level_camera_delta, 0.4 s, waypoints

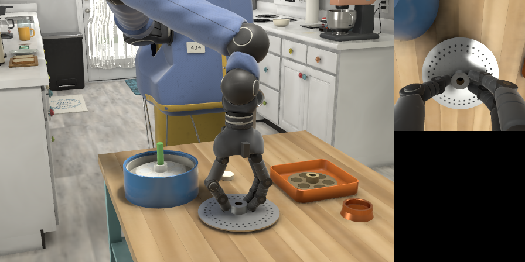R 85 505 1051, -1 100 0, 97 1 26, 35, tips 0 -29 177, 15 28 178, -15 29 178. Camera 538, 0 31 95, 100 1 0

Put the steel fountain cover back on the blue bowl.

R500501500500500499480t500514496i500489497m500490497
